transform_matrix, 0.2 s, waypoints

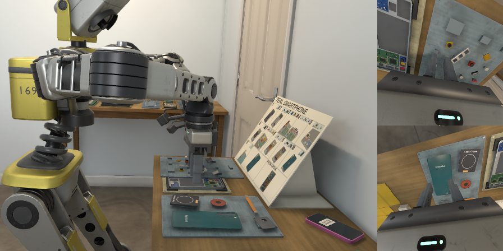R 374 -217 126, 0 0 -100, -6 100 0, 40. L 389 137 30, 0 0 -100, -16 99 0, 18. Base. Camera 308 -992 423, 5 97 -22, 100 -4 5
right matrix: -0.998 -0.062 0.000 0.374 -0.062 0.998 -0.001 -0.217 0.000 -0.001 -1.000 0.126; gripper: 0.040
left matrix: -0.987 -0.161 0.001 0.389 -0.161 0.987 0.000 0.137 -0.001 0.000 -1.000 0.030; gripper: 0.018
base: 0.000 0.000 0.000

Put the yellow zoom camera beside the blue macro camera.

left matrix: -0.984 -0.178 0.002 0.381 -0.178 0.984 0.000 0.140 -0.002 -0.001 -1.000 0.040
